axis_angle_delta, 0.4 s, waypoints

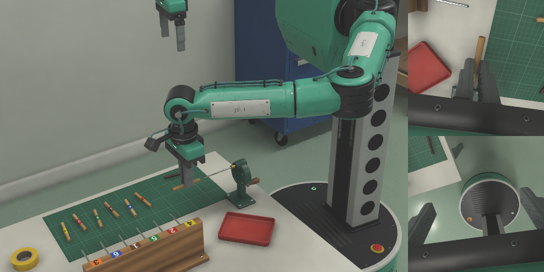R 578 27 345, 0 0 -100, 0 -100 0, 110. L 691 369 120, 0 0 -100, 13 -99 0, 7. Camera 1090 1458 926, -33 -80 -51, -91 40 -4

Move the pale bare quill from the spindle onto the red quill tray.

left position: 1.1 0.5 -0.1; rotation: 0.07 -0.21 -0.97 0.5; gripper: 0.0
